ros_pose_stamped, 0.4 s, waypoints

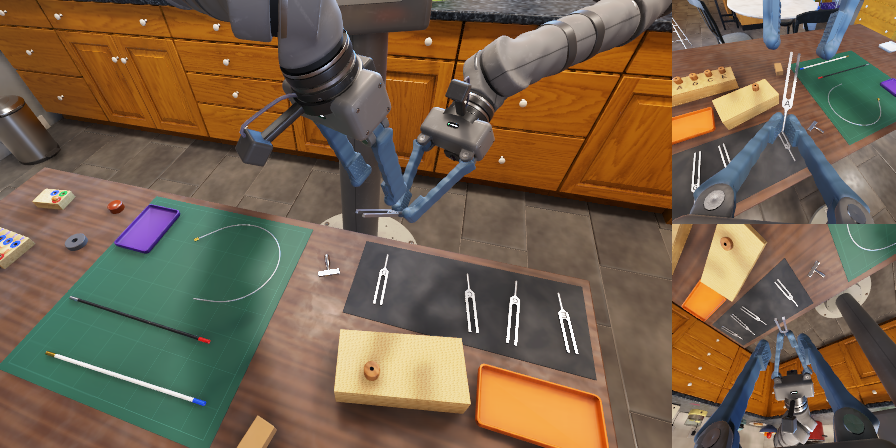R 654 -27 259, -17 33 -93, -74 -66 -10, 44. L 620 25 166, 60 -59 -54, -75 -66 -10, 3. Camera 992 -71 557, -67 -2 -74, 3 100 -5
right_pose: {position: {x: 0.6536, y: -0.0272, z: 0.2589}, orientation: {x: -0.900, y: 0.394, z: 0.144, w: 0.118}}
right_gripper: {position: 0.0438}
left_pose: {position: {x: 0.6202, y: 0.0249, z: 0.1656}, orientation: {x: 0.790, y: -0.382, z: 0.453, w: 0.158}}
left_gripper: {position: 0.0030}

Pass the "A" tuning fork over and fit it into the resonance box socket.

right_pose: {position: {x: 0.6411, y: -0.0036, z: 0.1883}, orientation: {x: -0.899, y: 0.394, z: 0.148, w: 0.121}}
right_gripper: {position: 0.0278}
left_pose: {position: {x: 0.6203, y: 0.0248, z: 0.1657}, orientation: {x: 0.790, y: -0.382, z: 0.453, w: 0.157}}
left_gripper: {position: 0.0000}
